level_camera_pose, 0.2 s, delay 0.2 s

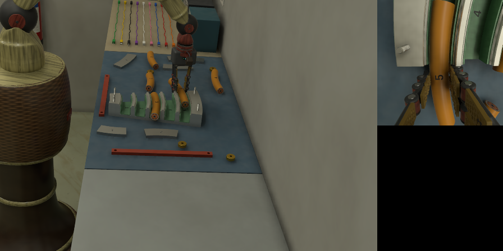R 51 889 1753, -1 100 0, -96 -1 -29, 30. Base. Camera 935, 5 51 86, 100 -10 0
R513722688499600500404499471030 B500500500

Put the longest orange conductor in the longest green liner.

R512725689503599488404499471040
